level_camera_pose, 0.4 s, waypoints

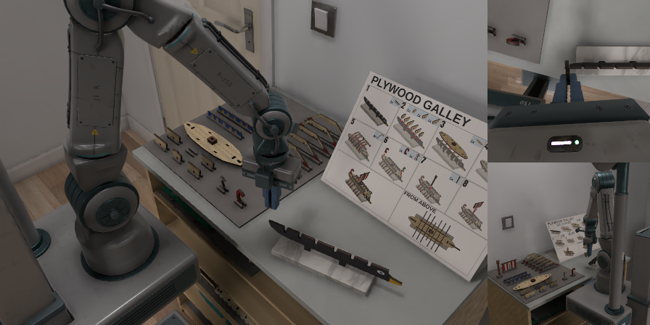R 25 716 710, 0 100 0, 89 0 -45, 5. Base. Camera 840, -3 65 76, 100 5 0
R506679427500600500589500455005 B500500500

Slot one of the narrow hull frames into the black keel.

R511685420500600500585499447001
